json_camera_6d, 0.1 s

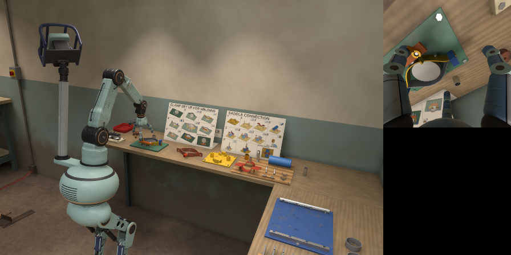R -379 48 2164, -3 87 50, -2 -50 87, 142, tips 0 -82 146, 71 41 146, -71 41 147. Base. Camera 1685, 3 -95 -32
{"arm": {"position": [-0.379, 0.048, 2.164], "rotation": [-0.999, -0.019, -0.031, -0.017, -0.499, 0.867], "gripper": 0.142, "thumb": [0.000, -0.082, 0.146], "index": [0.071, 0.041, 0.146], "middle": [-0.071, 0.041, 0.147]}, "base": [0.000, 0.000, 0.000]}

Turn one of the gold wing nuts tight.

{"arm": {"position": [-0.395, 0.044, 2.174], "rotation": [-0.999, -0.024, -0.025, -0.010, -0.494, 0.869], "gripper": 0.142, "thumb": [0.000, -0.084, 0.146], "index": [0.071, 0.041, 0.147], "middle": [-0.071, 0.041, 0.147]}, "base": [0.000, 0.000, 0.000]}
